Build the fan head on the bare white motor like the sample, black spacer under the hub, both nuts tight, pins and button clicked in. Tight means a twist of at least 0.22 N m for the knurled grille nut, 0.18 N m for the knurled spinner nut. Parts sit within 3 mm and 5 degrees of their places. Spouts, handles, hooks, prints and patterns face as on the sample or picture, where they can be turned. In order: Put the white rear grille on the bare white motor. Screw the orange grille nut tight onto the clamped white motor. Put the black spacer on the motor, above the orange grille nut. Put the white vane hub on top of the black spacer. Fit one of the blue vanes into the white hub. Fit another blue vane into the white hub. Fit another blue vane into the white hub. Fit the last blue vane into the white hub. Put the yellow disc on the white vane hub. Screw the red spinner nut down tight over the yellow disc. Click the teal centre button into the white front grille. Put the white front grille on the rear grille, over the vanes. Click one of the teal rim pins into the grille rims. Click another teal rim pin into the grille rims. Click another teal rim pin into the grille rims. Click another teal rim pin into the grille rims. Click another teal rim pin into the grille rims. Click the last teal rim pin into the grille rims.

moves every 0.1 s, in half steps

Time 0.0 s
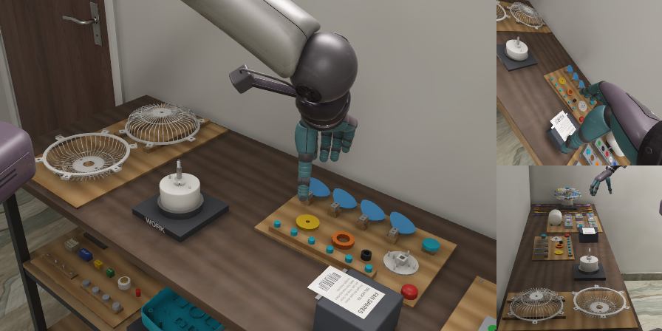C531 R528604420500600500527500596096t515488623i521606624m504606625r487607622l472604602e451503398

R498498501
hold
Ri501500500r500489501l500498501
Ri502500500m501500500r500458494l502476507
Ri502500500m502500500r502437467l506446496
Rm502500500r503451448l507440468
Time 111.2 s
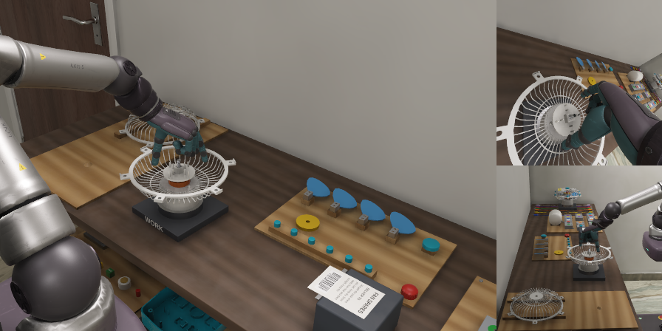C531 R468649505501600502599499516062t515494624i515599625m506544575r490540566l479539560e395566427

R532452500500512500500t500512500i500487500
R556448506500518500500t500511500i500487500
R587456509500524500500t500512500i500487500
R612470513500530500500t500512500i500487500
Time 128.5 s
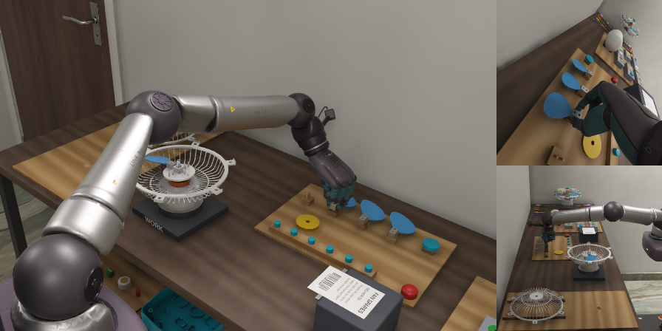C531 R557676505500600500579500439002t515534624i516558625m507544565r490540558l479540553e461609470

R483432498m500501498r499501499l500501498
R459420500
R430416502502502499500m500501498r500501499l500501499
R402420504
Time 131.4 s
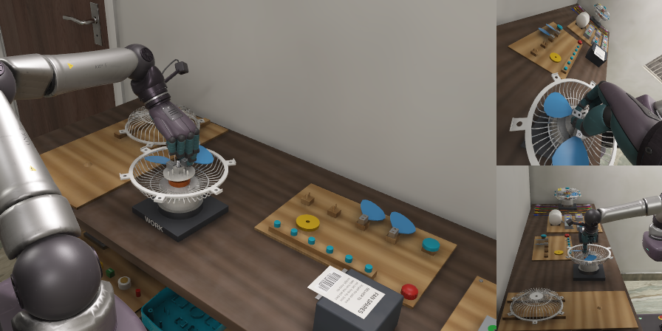C531 R471653509505600503575498434002t515534624i516558625m507545562r489542556l478542551e396587451

R501506497
hold
hold
hold
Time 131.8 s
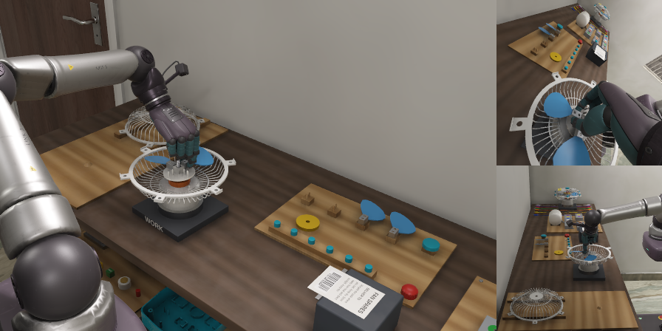C531 R471654509505600503575498434002t515534624i516558625m507545562r489542556l478542551e396588452

R501506497500496500500
R500510496500492500500
R500510496
hold
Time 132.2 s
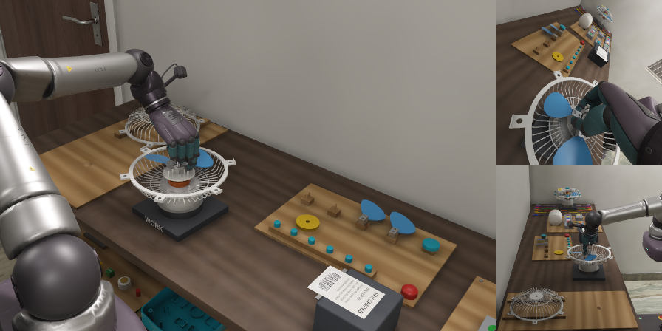C531 R471655509505600503577498436002t515534624i516558625m507545562r489542556l478542551e396588451

hold
hold
Rt500506498i501493498
Rt499500500i500499500
Rt500498500i500502500
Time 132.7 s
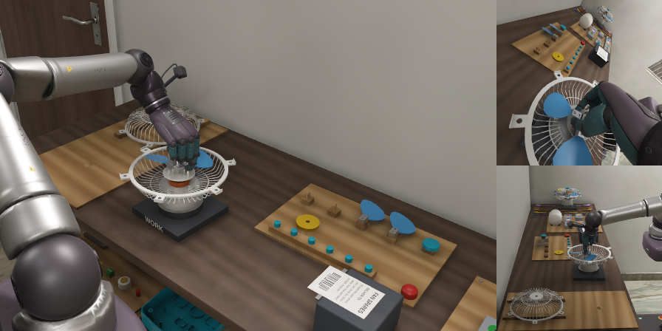C531 R471655509505600503577498436004t515533624i516559626m507545562r489542556l478542551e396587451

Rt500496500i499504500
Rt500494500i499508500m500500502r500499502l500499501
Rt500493500i499508500m500497504r501497503l500500503
Rt500493501i499508500m500500505r500499506l500499504
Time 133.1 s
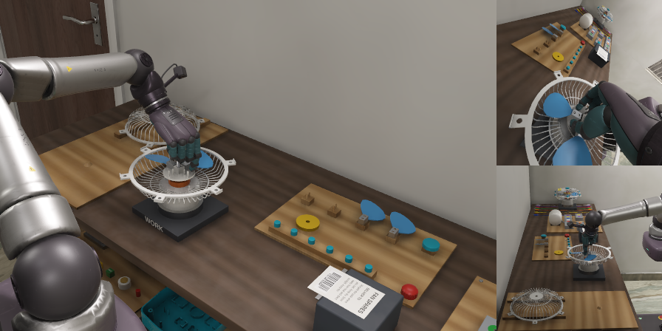C531 R471655509505600503577498436012t515528624i515566625m507543565r490540559l478541553e396587451

Rm500498506r500499504l501497504
Rt500496501m500500507r500500503l501498505
Rt500499500i500502500m499500506r500500505l501499504
Rt500506499i501495499r500500503
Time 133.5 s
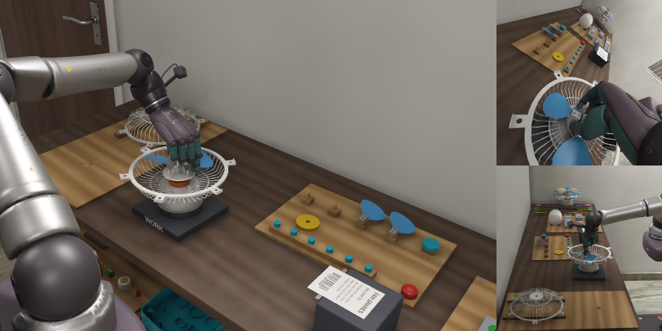C531 R471655509505600503577498436016t515526624i515569625m506543573r490540565l479539559e396587451

Rt501512498i502490498m500501498r500501499l500501499
Rt501514497i502487497m500500497r500500497l501500497
R501500497m500500497r500500497l501501497
Rt499493501i498506502m500500502r500500502l500500502
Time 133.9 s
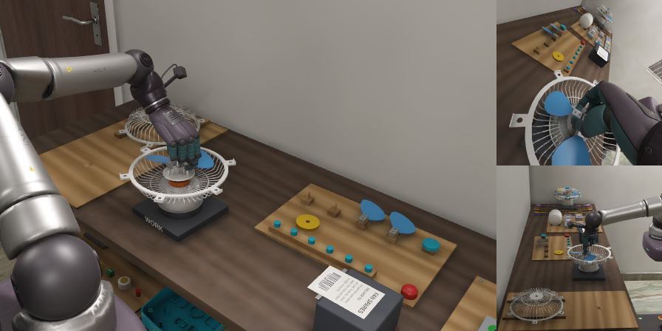C531 R470656509505600503577498436002t516534623i516560623m506543570r490540562l479540556e396588451

R501496497t499490502i498509503l500500502
R501482497t499489502i498509502r500500502
R503466496t500491501i499507501m500500502r500500502l500500501
R518446495t500498500i500502500
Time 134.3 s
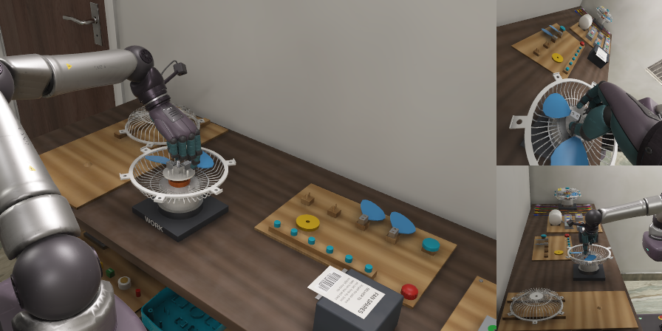C531 R471652509505600503577498436019t515523625i515570626m506543574r490540565l479539559e396587451

R536438491t500502500i500498500
R572446485t500503500
R603464480500498500500
R628484475
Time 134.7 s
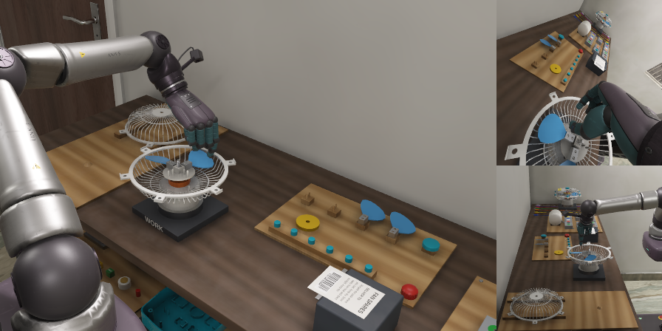C531 R483645507505600503577498436015t515525625i515568626m506543574r490540566l478539559e401583452

R639496474498498501500t500501500
R640506473
R639512474499500503500
R638516472e585518538
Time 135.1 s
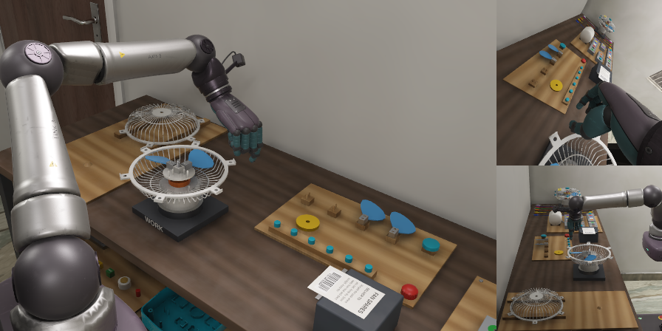C531 R503645504504600502578498437015t515526625i515568626m506543574r490540566l478539559e415582458

R638520472501498502500
R638524472
R639526474498498501500
R639530474
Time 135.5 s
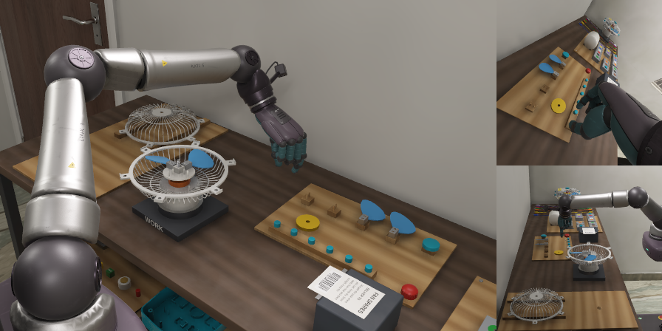C531 R527649501502600501578499437015t515526625i515568626m506543574r490540566l478539559e430586463

R636534473
R634540474501500502500
R631544473501498502500
R627548473
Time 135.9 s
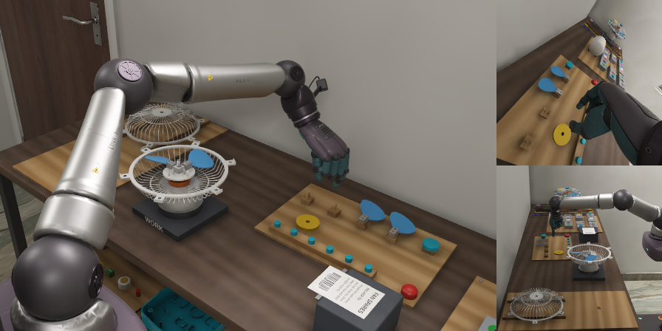C531 R552657497501600500578500438014t515526625i515568626m506543574r490540566l478539559e449592467

R619552475500498500500
R600556479500500500500
R582556482
R555552488500500500500
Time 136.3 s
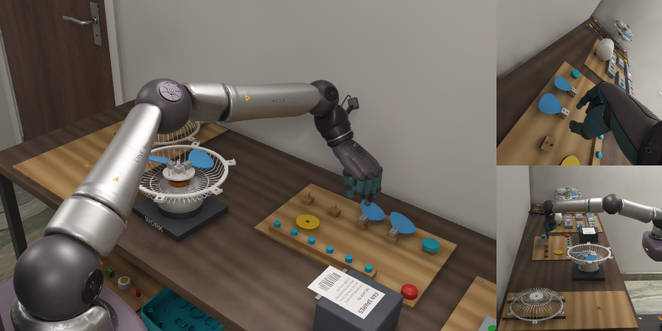C531 R568666494500600500578500438014t515526625i515568626m506543574r490540566l478539559e466601466

R532542492
R513528495
R505512497
hold
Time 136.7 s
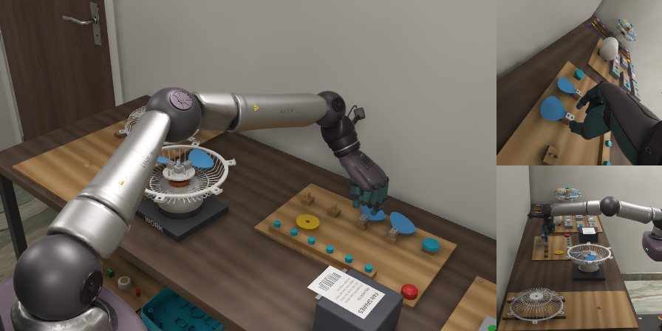C531 R571671493500600500579500438014t515526625i515568626m506543574r490540566l478539559e470605466

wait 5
R498498496
hold
hold
hold
R499512498501500502500
R499524498
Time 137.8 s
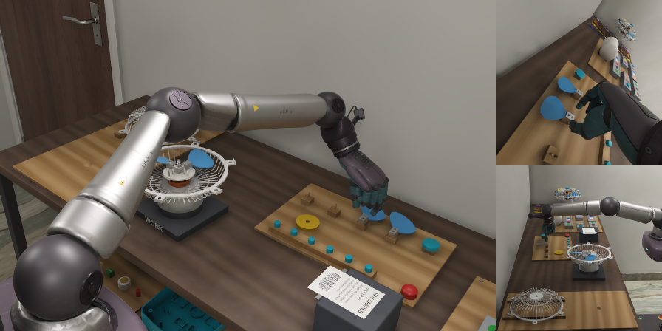C531 R571672493500600500579500438014t515526625i515568626m506543574r490540566l478539559e470605466

R501534497
R501532497
R500526496
R498520496500498500500
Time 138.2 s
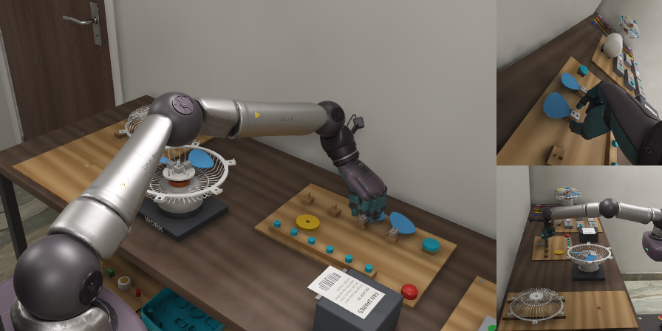C531 R571677493500600500579500438014t515526625i515568626m506543574r490540566l478539559e471607467

R499512498
hold
hold
hold
Rt500506500i501492500
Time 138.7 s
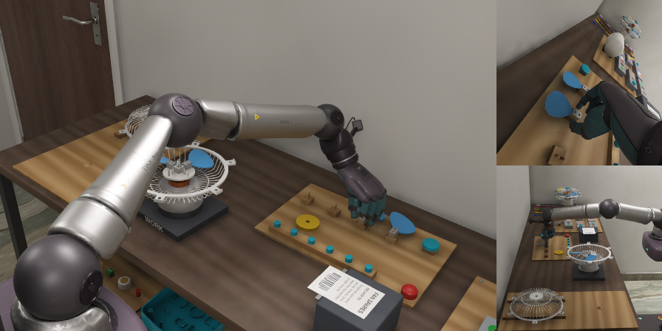C531 R571678493500600500579500439014t515526625i515568626m506543574r490540566l478539559e471608467

hold
Rt500506499i501492499
Rt500506499i501492499
Rt500505500i500497500
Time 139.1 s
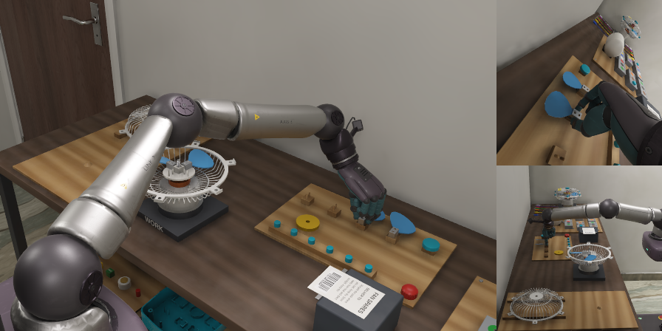C531 R571678493500600500579500439003t515533624i516560626m506543574r490540566l478539559e471608467

Rt500499500i500498499
Rt501504498i501493497m500500499r500500499
Rt501509497i502488496m500500497r500500497l500500497
Rt501512496i502487495l501500497
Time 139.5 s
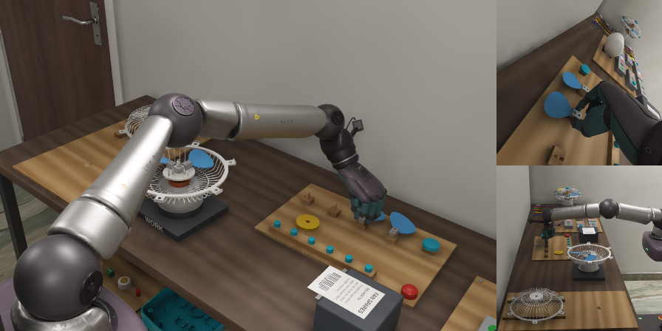C531 R571678493500600500579500439003t515533624i516559625m506543574r490540566l478539559e471608467

Rm500500497r500500497
Ri502487496m500500497r500500497l501501498
Rm500500497l501500498
Rm500500497r500500497l500500498
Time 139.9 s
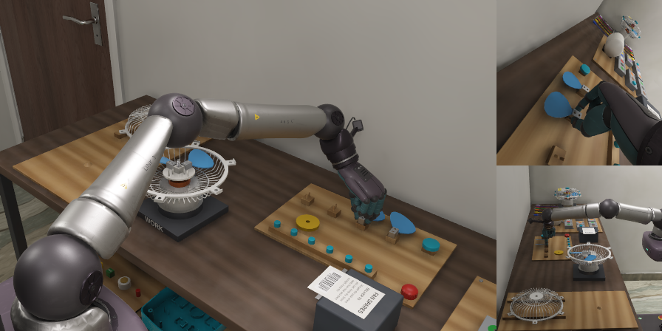C531 R571678493500600500579500439002t515534624i516558626m506544569r490540562l479540556e471608467

hold
Ri502487495m500500497r500501497l500500498
R498490496
R498474496m500500497r500501498l500501498e498496501
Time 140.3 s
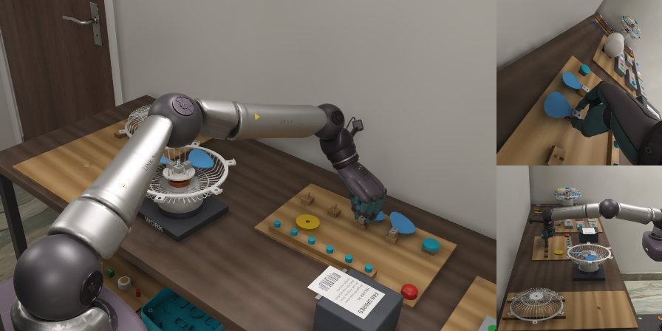C531 R571678493500600500579500439002t515534624i516558625m507544566r490541558l479540553e471608467

R490454499500494500500
R475440500500482500500
R452432504502464499500m500501498r499501499l500501499
R427428504502446499500
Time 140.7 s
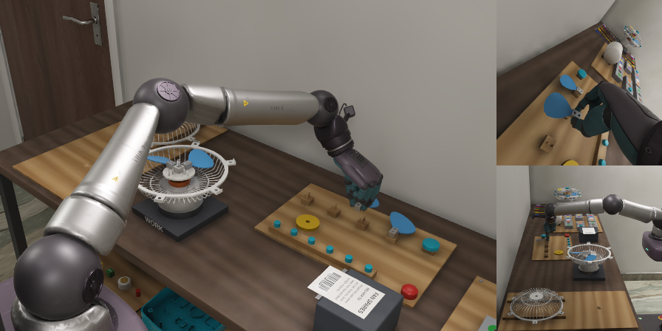C531 R567668494500600500586500449002t515534624i516558625m507544563r490542557l478541551e465601467

R406430504500432500500
R395436505500424500500r500501499
R393444504500420500500
R395448505500418500500
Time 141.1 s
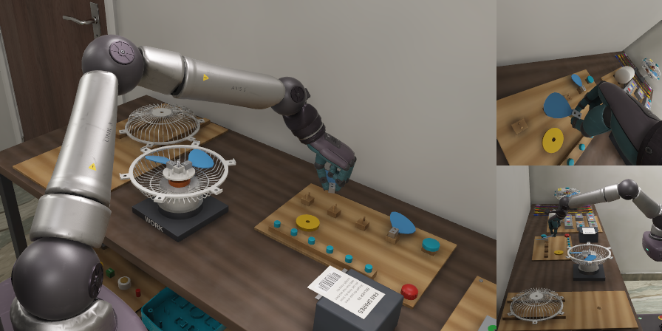C531 R550658495500600501600500490002t515534624i516558625m507545562r490543556l478542551e448580460

R398452506500418500500
R401454507500416500500
R403456506501416502500
R404458505503418501500
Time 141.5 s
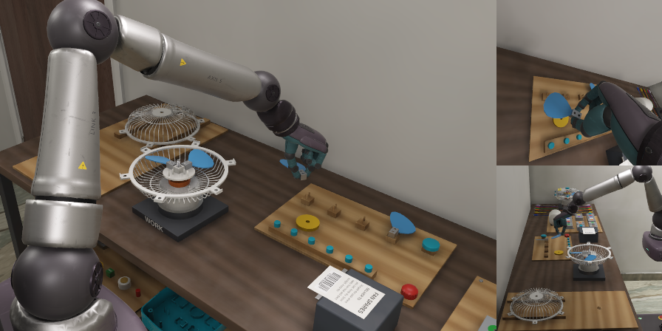C531 R533650496499600500593501537002t515534624i516558625m507545562r490543556l478542551e443560441

R407460506503418501500
R407460506503418501500
R407460506500416500500
R407460506502416499500
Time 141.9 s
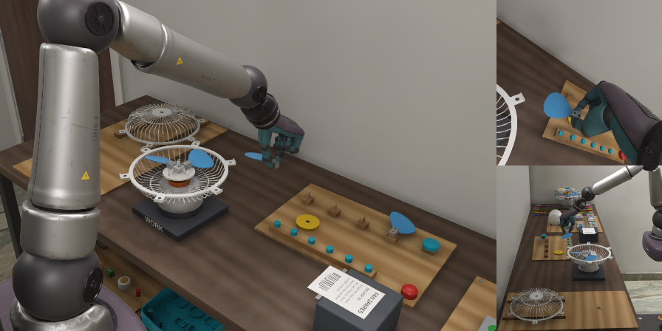C531 R519645497499600501570500572002t515534624i516558625m507545562r490543556l478542551e448549421

R404464505501416502500
R403468506501418502500
R401470507501418502500
R401472507502416504500
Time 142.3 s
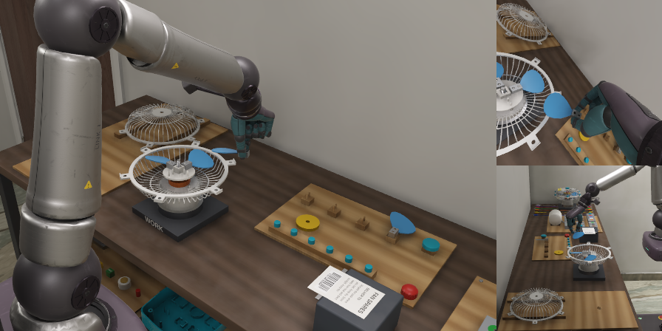C531 R503640498499600500529500596002t515534624i516558625m507545562r490543556l478542551e452546409

R399476508502416504500
R396480507500416504500e505500497
R390486508500416504500
R386492508500416504500
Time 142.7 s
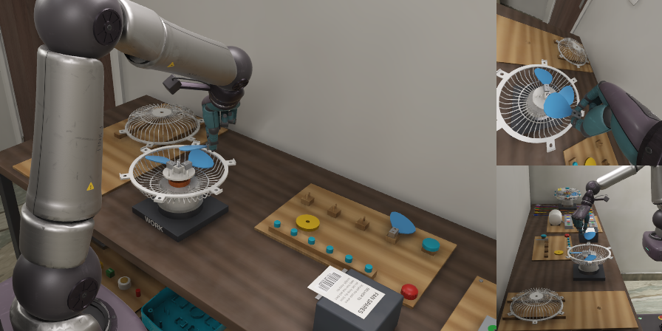C531 R483636500498600499475500597002t515534624i516558625m507545562r490543556l478542551e453545407

R386508508499418503500
R390528508501422502500
R407548506501430502500
R436562504501440502500
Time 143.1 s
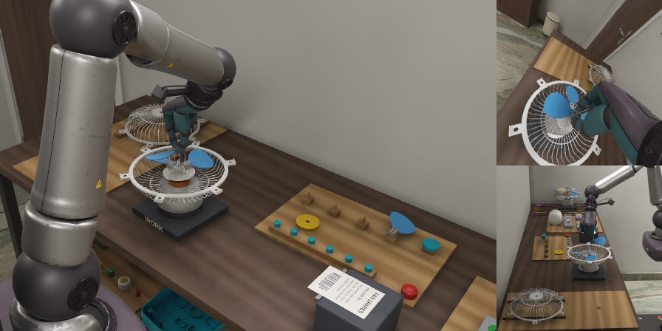C531 R468640501498600498440500580002t515534624i516558625m507545562r490543556l478542551e456547411

R463564500499456503500
R483556498499474503500
R494540497
hold
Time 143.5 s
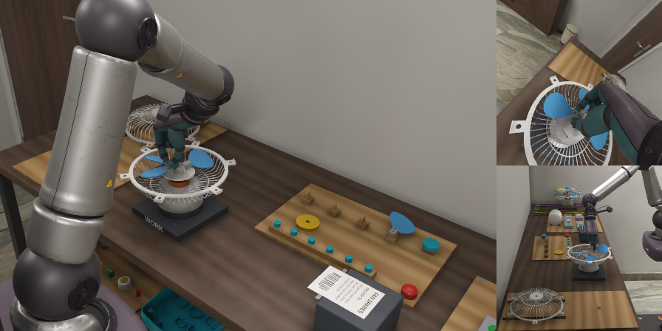C531 R463650501497600497425500566002t515534624i516558625m507545562r490543556l478542551e461550418

R501508497
hold
hold
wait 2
R501500497501502502500
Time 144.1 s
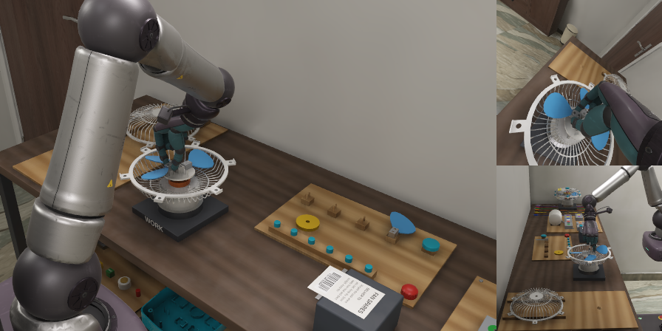C531 R463651501497600497425500566002t515534624i516558625m507545562r490543556l478542551e461551418

R502504499500502504500
R502512499
R502516499
R501514497
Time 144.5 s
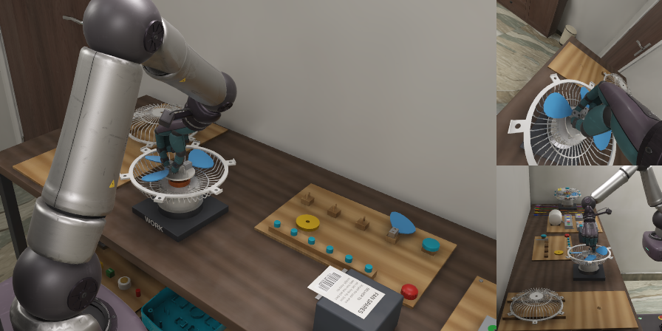C531 R463653501495600497426498567002t515534624i516558625m507545562r490543556l478542551e463552419

hold
hold
hold
R501506497500498500500
R501512497500494500500
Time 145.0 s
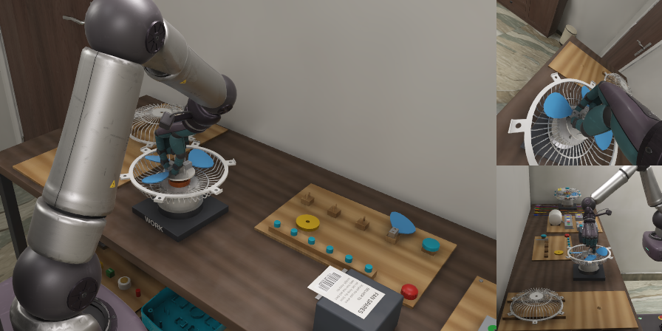C531 R463654501495600497426498567002t515534624i516558625m507545562r490543556l478542551e463552420

hold
hold
hold
Rt501509497i502491497
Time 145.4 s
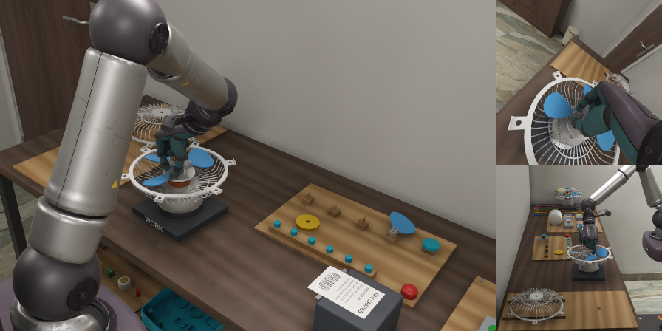C531 R463655501495600497424498565002t515534624i516558625m507545562r490543556l478542551e464553421

Rt500503499i500497499
Rt500499500i500501500
Rt500497500i499503500
Rt500495500i499505500
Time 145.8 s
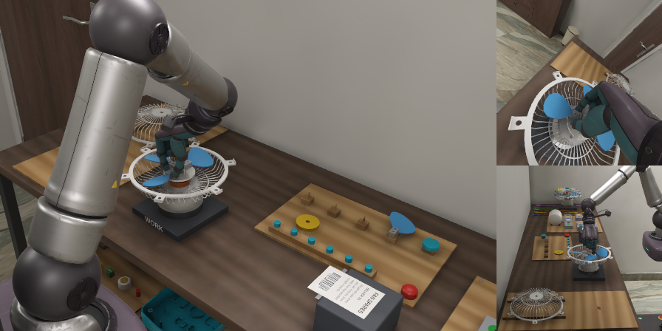C531 R463655501495600497424498565005t515532624i516559625m507545562r490543556l478542551e464553421

Rt500494500i499508500m500499505r500500503l500498504
Rt500493501m500499504r500499504l500499503
Ri500503500m500499508r500498507l501498505
Rt500496501r500499504l501500503
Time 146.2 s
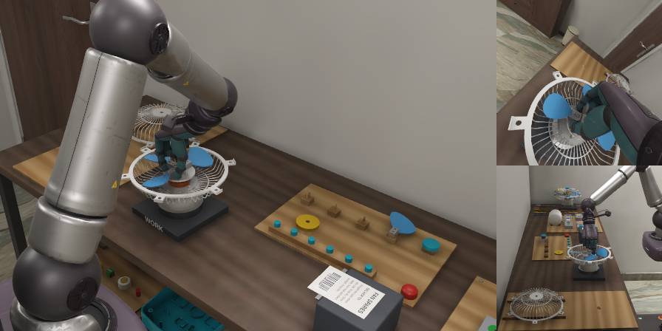C531 R463655501495600497424498565015t515525624i515567625m507543568r490541560l478540555e464553421

Rm499501504r500501503l500500503
Rm499500502r500500502l500500502
Rt501499500m500500502r500500502
Rm500500502l501500501
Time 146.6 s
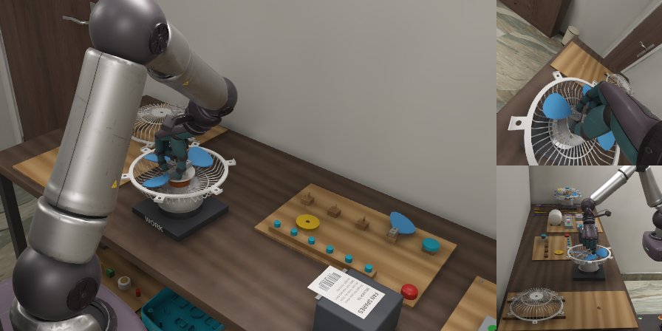C531 R463655501495600497424498565016t515524625i515567625m506543573r490541564l478540558e464553421

Rt501500500m500500502r500499501l501500501
Rt500504499i500497499r500499501
R501492497r500499501
R501476497t500503500i500499500
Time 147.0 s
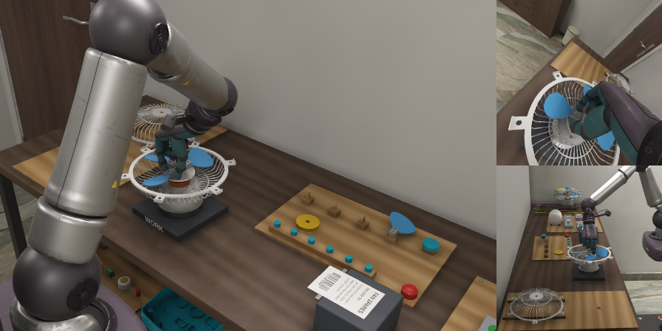C531 R463655501495600497424498565013t515526624i515565625m506543574r490540565l479540559e464553421

R507456496500504500500t500500501i500502500
R521442493500516500500t500499500l500500501
R551442488500532500500i500502500
R584454483502552499500
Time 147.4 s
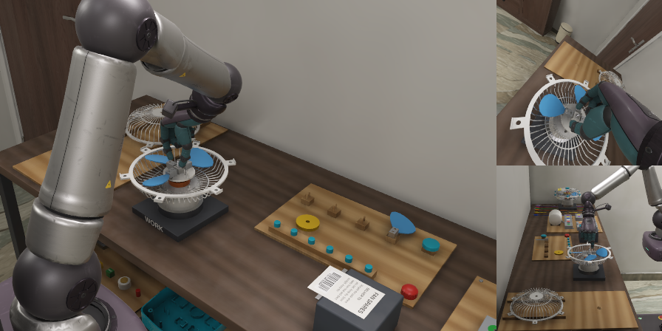C531 R468646501495600497432499573014t515526624i516567625m506543574r490540566l479539560e461550416

R609472479502566499500
R623486475502576499500
R623496475500580500500
R622500476499582498500
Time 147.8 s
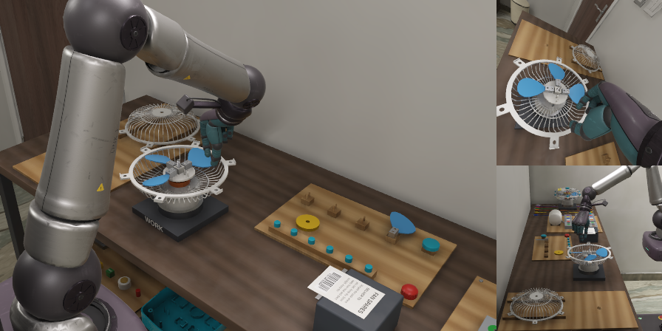C531 R488644498495600500468498595014t515526624i516567625m506543574r490540566l479539560e460548411

R617504476499582498500
R613506477501582497500
R610508476501582497500
R607510478500582496500
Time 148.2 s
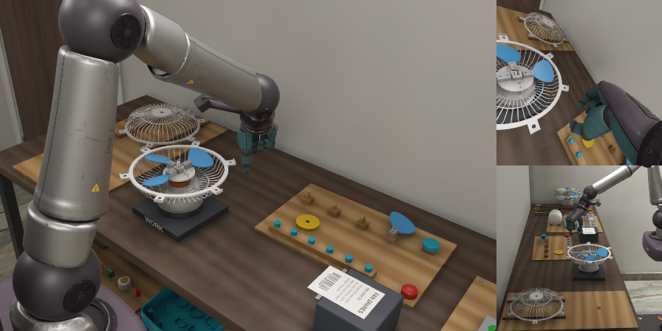C531 R507645494496600502516499599014t515526624i516567625m506543574r490540566l479539560e459547410

R605512479498582496500e483506532
R601514481498582496500
R601516481499582498500
R601516481499582498500
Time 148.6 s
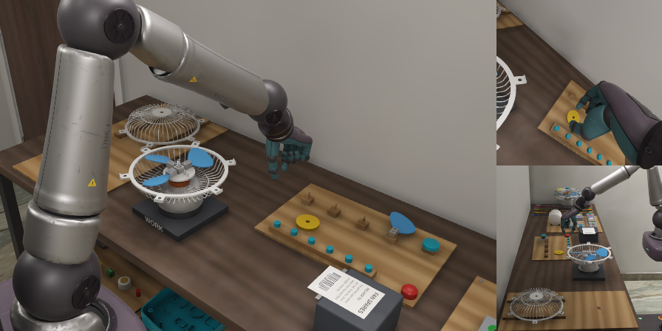C531 R525648491497600502559500581014t515526624i516567625m506543574r490540566l479539560e456549416

R604518481499582498500
R602518482498582496500
R602520482498582496500
R602520482496582497500
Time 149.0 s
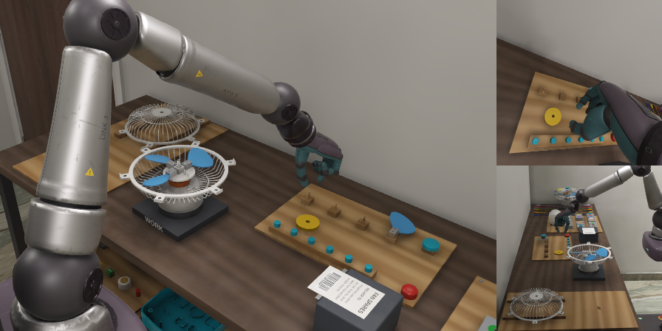C531 R542652489499600503590500545014t515526624i516567625m506543574r490540566l479539560e452556432

R604522481496582497500
R606524480496582497500e503620633
R607528480499582498500
R612532479499582498500
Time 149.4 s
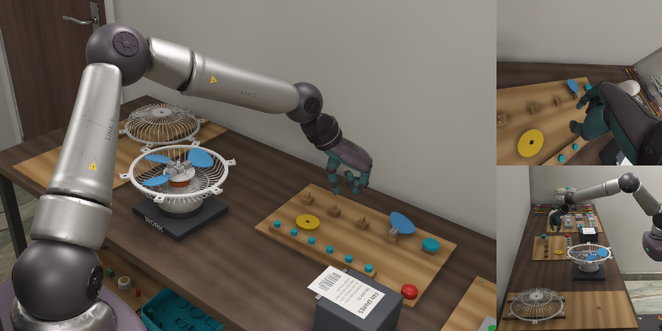C531 R560656486500600501600500499014t515526624i516567625m506543574r490540566l479539560e452573454

R614538478499582498500
R614544478497578499500
R603548480498572501500
R588552481500560500500
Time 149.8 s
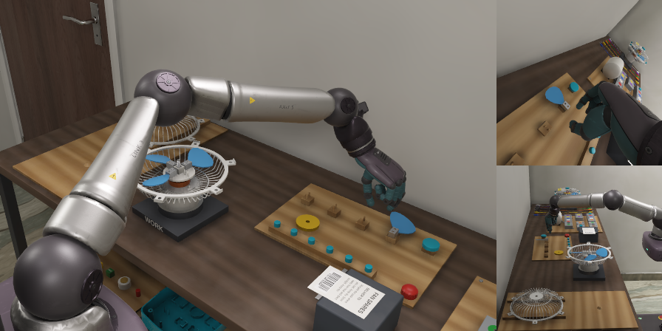C531 R578663483500600500590500456014t515526624i516567625m506543574r490540566l479539560e467596464

R565550485500548500500
R540546489500534500500
R521532493500522500500
R509518495
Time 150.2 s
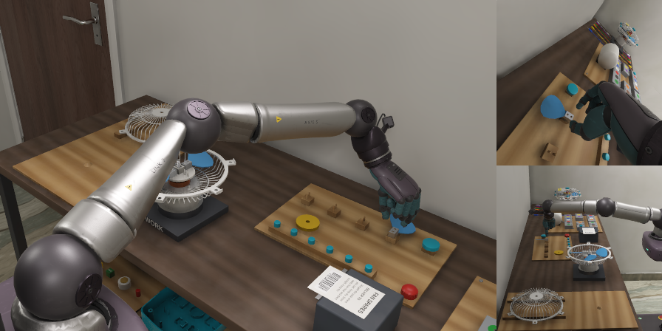C531 R585670482500600500580500440014t515526624i516567625m506543574r490540566l479539560e479608463

hold
hold
hold
R501512497502500499500
R501524497
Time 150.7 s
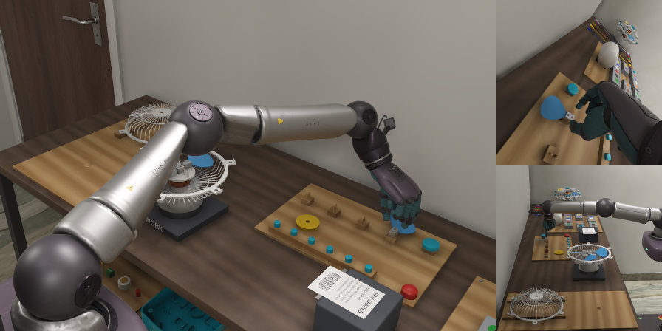C531 R586671482500600500579500439014t515526624i516567625m506543574r490540566l479539560e480609463

R499532498
R499532498
R499526498
R499520498
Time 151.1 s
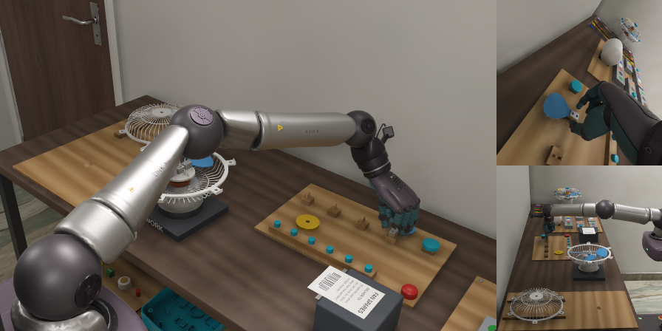C531 R586677482500600500579500438014t515526624i516567625m506543574r490540566l479539560e480612463

R499512498
hold
hold
hold
Rt500504500i500497500
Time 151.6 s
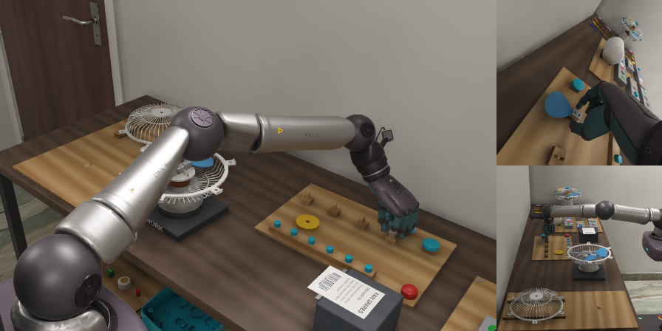C531 R586678482500600500579500438014t515526624i516567625m506543574r490540566l479539560e480613464

hold
Rt500504500i500497500
Rt500503500i500497500
Rt500503500i500497500
